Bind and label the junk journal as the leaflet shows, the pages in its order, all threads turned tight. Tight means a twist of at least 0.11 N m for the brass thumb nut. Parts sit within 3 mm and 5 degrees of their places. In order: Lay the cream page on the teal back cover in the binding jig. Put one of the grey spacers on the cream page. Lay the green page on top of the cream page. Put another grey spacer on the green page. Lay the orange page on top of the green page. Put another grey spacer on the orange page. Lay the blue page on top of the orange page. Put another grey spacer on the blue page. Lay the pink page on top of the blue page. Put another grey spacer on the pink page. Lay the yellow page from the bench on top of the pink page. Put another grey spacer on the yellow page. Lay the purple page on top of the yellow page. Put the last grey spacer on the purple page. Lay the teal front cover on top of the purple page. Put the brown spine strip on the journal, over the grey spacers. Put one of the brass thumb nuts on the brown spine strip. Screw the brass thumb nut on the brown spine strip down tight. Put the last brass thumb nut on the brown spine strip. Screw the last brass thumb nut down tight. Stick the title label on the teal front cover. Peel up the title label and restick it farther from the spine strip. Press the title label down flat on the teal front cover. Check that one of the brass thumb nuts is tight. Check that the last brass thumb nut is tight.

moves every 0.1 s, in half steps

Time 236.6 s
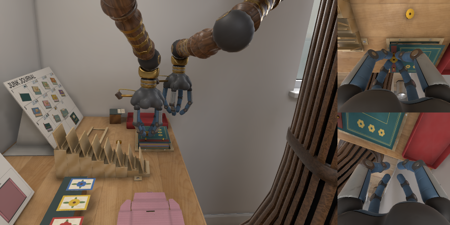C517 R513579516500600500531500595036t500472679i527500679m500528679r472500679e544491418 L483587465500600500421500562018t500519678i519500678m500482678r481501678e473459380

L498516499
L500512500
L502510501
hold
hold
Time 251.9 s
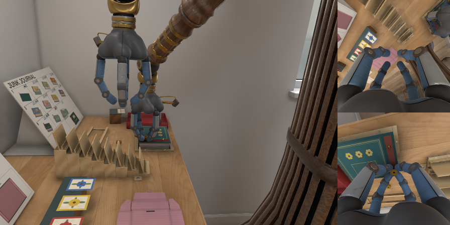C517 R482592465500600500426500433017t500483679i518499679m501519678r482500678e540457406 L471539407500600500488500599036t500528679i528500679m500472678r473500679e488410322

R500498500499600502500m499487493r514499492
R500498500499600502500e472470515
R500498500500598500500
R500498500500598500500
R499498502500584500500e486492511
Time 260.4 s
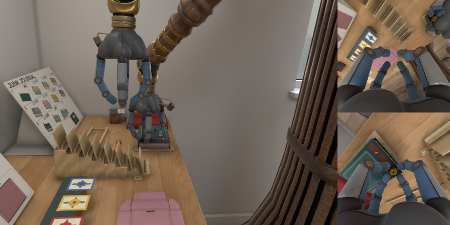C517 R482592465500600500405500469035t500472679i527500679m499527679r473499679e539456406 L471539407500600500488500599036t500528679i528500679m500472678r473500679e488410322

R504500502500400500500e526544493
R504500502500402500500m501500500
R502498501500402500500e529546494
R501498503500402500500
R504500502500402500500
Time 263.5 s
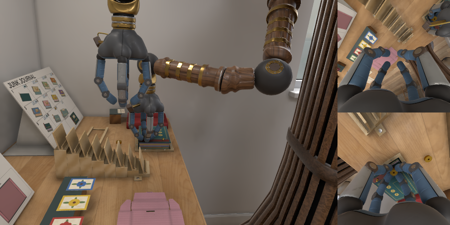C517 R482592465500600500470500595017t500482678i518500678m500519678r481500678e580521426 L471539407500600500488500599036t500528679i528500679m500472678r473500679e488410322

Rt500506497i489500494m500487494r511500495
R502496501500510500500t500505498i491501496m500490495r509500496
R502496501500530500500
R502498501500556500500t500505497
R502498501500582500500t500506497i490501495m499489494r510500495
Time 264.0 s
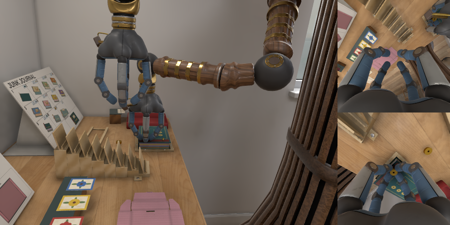C517 R482592465500600500501500600017t500482678i518500678m501519679r481500678e578517422 L471539407500600500488500599036t500528679i528500679m500472678r473500679e488410322

R502498501500598500500t500507496i488501493m499487493r511500494
R502498501500604500500t500508496i487501493m499486492r513500493
R504498502500606500500i486501492m499485491
R504498502502604501500r514500493e467442466
R503496499502604501500m500485492
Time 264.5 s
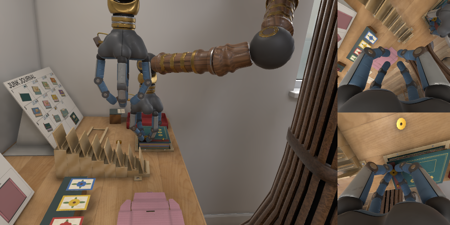C517 R482592465500600500584500554017t500482678i518500678m500518678r481500678e569500410 L471539407500600500488500599036t500528679i528500679m500472678r473500679e488410322

R503496499502604501500
R502498501500604500500e461442479
R502498501500604500500
R502498501500606500500
R502498501500604500500e462444491
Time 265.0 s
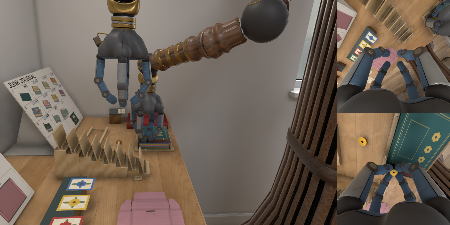C517 R482592465500600499591500458017t500482678i518500678m501519679r481500678e558483404 L471539407500600500488500599036t500528679i528500679m500472678r473500679e488410322

R503496499500604500500
R502498501501604498500e463450498
R502498501501602498500
R502498501500600500500
R502498501500600500500
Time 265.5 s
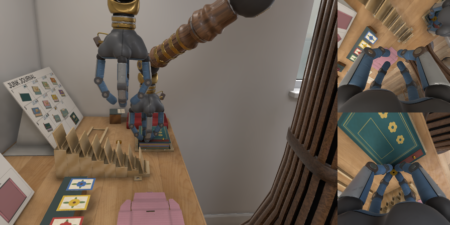C517 R482592465500600500515500401017t500482678i518500678m501518678r481500678e549469404 L471539407500600500488500599036t500528679i528500679m500472678r473500679e488410322

R502498501500600500500t500508495m499486492e468460507
R502498501500598500500
R502496501500598500500
R502498501500600500500
R502498501500600500500e468468516
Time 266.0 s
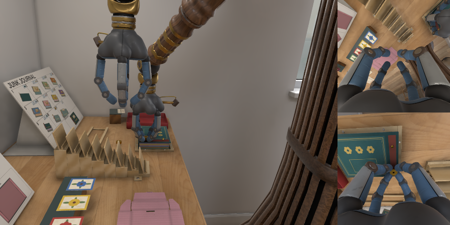C517 R482592465500600500435500424017t500482678i518500678m500518678r481500678e540457406 L471539407500600500488500599036t500528679i528500679m500472678r473500679e488410322

R502498501500598500500
R502498501500598500500
R501498503500598500500e468472520
R501498503500598500500
R501496503500596500500e472478520
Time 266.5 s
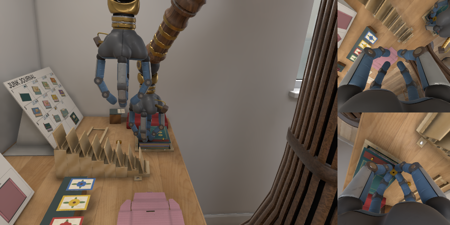C517 R482592465500600501400500508017t500481678i518500678m500518678r481499678e532448410 L471539407500600500488500599036t500528679i528500679m500472678r473500679e488410322

R502498501500578500500e496500503
R502498501499556502500t500507497i489501495m499489495r511500494e506512496
R504496502499532502500t500503499i496501498m500496498r504500498
Rt500499500i501500500m500501500r499500500
R501498503500486500500r499500500e503510499
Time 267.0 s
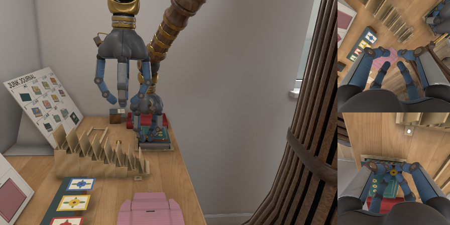C517 R482592465500600500414500551020t500480678i519500678m500520679r480499679e532447410 L471539407500600500488500599036t500528679i528500679m500472678r473500679e488410322

R501498503500462500500t500498499i502500499m500501499r499500499
R504498502500434500500t500498499i502500499m500502499r498500499
R504498502500412500500t500495500i506500500m500506500r494500500e524536487
R504500502500404500500t500494501i507500501m500507501r493501501
R503500499500402500500m500506501r495501501
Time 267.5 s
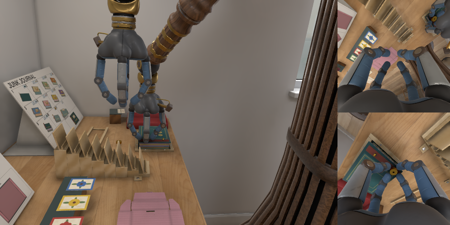C517 R482592465500600500402500480032t500474678i526500678m500525679r474500679e538454407 L471539407500600500488500599036t500528679i528500679m500472678r473500679e488410322

R502500501500402500500
R502500501500400500500e529544492
R503500504500400500500
R504498502500402500500
R502498501500402500500e528548498
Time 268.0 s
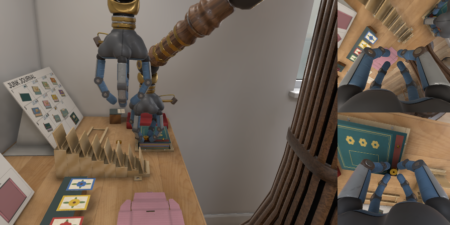C517 R482592465500600501460501408035t500473679i527500679m500528679r473500679e546465404 L471539407500600500488500599036t500528679i528500679m500472678r473500679e488410322

R502500501500402500500
R504500502500402500500e530552501
R504498502500398500500
R502500501497396501500
R501500503497398501500e531556510
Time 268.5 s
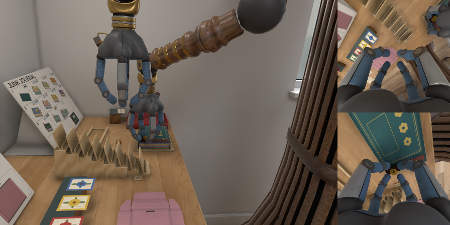C517 R482592465500600500545500411035t500473679i527500679m500528679r473500679e555478404 L471539407500600500488500599036t500528679i528500679m500472678r473500679e488410322

R503500504500398500500
R504498502500396500500
R502498501499396502500e533558518
R502500501499396502500
R504500502498396499500
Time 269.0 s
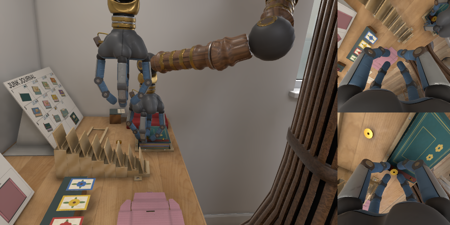C517 R482592465500600501600500500035t500473679i527500679m500528679r473500679e566494407 L471539407500600500488500599036t500528679i528500679m500472678r473500679e488410322

R504500502498398499500e529562532
R501500503500398500500
R501500503499396502500
R504500502497396501500
R504500502498398499500e524562552
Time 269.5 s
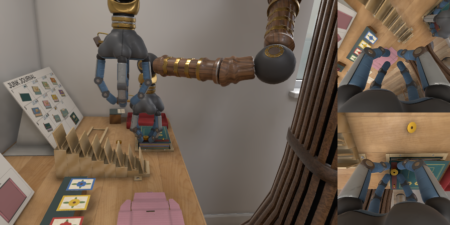C517 R482592465500600501554500584035t500473679i527500679m500528679r473500679e575511417 L471539407500600500488500599036t500528679i528500679m500472678r473500679e488410322

R501498503500398500500
R503500504498396499500
R503500504498408499500t500505500i495500500m500495500r505500500e510542547
R501500503498432499500t500510500i490500500m500489500r511500500e498510513
R502498501497458501500t500512500i488500500m500488500r512500500e487484485
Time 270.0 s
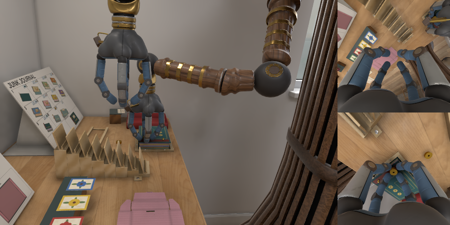C517 R482592465500600500476500597022t500479679i522500679m500521680r479500680e581523428 L471539407500600500488500599036t500528679i528500679m500472678r473500679e488410322

R503498499497480501500t500503499i495500498m500495498r505500498e485480480
R502500501500494500500t500505496i492500495m500491494r509500494
Rt500508494i487500491m500485490r514500490e492492494
R502498501500500500500t500507496i489500494m500487493r512500493
Rt500505497i492500496m500491495r509501495
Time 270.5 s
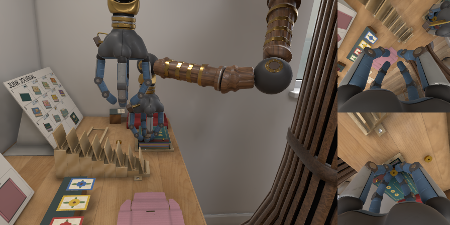C517 R482592465500600500470500595018t500482678i518500678m500519678r481500678e579520425 L471539407500600500488500599036t500528679i528500679m500472678r473500679e488410322

Rr509501496
hold
R502496501
R502494501
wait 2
R502496501500520500500
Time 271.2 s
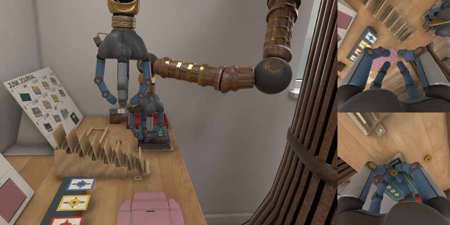C517 R482592465500600500472500596018t500481678i519500678m500520678r481500679e579520425 L471539407500600500488500599036t500528679i528500679m500472678r473500679e488410322

R502496501500542500500t500507497i490500495m501488494r512501494
R502496501500570500500i489500494m500486493r514501492
R503496499499592502500t500509496i487501493m499484492r515499492
R502496501502602501500t500510494i485502491m498483490r517498490
R502496501502606501500i483502490m498481489r517498490
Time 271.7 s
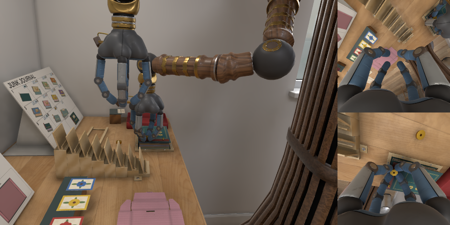C517 R482592465500600500539500592017t500483678i518499678m501519678r482502678e573508415 L471539407500600500488500599036t500528679i528500679m500472678r473500679e488410322

R502496501500606500500e466440465
R502496501500604500500i484502491m497482490
R503496499502604501500i484503491r517497491
R503496499502604501500
R503496499500604500500e462444482
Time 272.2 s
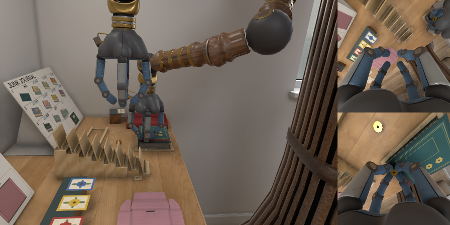C517 R482592465500600500600500507017t500482677i519499678m501519678r482501678e563491406 L471539407500600500488500599036t500528679i528500679m500472678r473500679e488410322

R503496499500604500500
R503496499500604500500
R503496499500604500500
R503496499500604500500e462448497
R503496499500604500500
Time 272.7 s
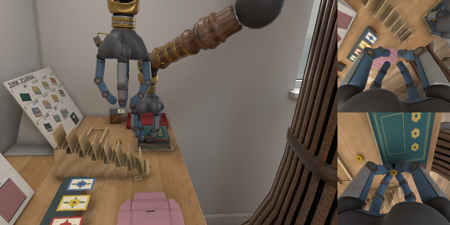C517 R482592465500600500560500420017t500482677i518499678m501518678r482500678e553475403 L471539407500600500488500599036t500528679i528500679m500472678r473500679e488410322

R503496499500602500500
R503498499500600500500e464456505
R502498501500600500500t500511494m496484490
R502496501500600500500e467460508
R502496501500600500500
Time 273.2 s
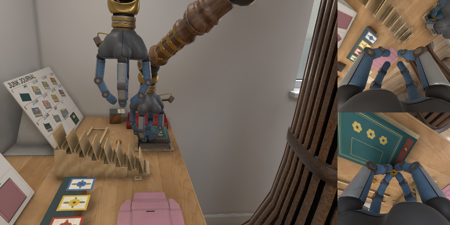C517 R482592465499600500468500405016t500482678i518498678m501518677r482501678e544463404 L471539407500600500488500599036t500528679i528500679m500472678r473500679e488410322

R503496499498600499500i484505491m496484491r516497490
R503498499498600499500e466464515
R503498499500598500500i484508491r516494490
R503496499500598500500m493484491r516492491
R502496501500600500500i486511492m491485492r517489490
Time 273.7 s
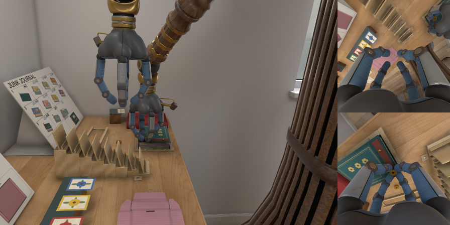C517 R482592465500600500405500470016t500481678i517498677m503517677r481505678e536452407 L471539407500600500488500599036t500528679i528500679m500472678r473500679e488410322

R501498503500600500500i487507493m490486493r517487490e471472519
R503498504500600500500t500510494i490508494m490489494r515487491
R505498503498590499500t500510495i493503496m490493496r513487492e482488514
R504498500498570499500t500513493i492500495m493492495r514486492e503510499
R504498500500544500500t500515492i489498494m494489494r517489490
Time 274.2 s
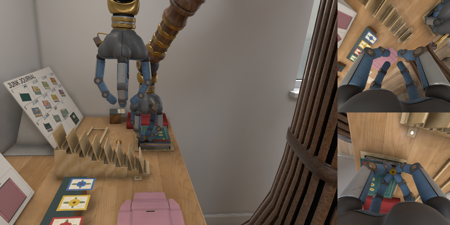C517 R482592465500600500412500547017t500479679i518502677m497516677r481502678e532447410 L471539407500600500488500599036t500528679i528500679m500472678r473500679e488410322

R504498500499522502500i486499493m498489494
Rt500515492m499489494r517489490
R502498501500502500500i485500492m498487493r517495490
hold
Ri485498491r517497490
hold
Rt500508496i492499496m499493496r510498495
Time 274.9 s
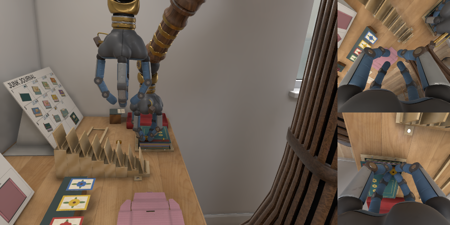C517 R482592465500600500415500552017t500481678i518501678m498517677r481497678e532447410 L471539407500600500488500599036t500528679i528500679m500472678r473500679e488410322

Rt500501500i499501500m500499500r501500500
R503498499t500499500i501501500m500501500r499500500
Rt500499500i501501500m500501500r499499500
Rt500498499i502500499m500502499r499499499
Rt500497499i503500500m500502499r498499499
Rt500494500i507499501m501508500r494500500
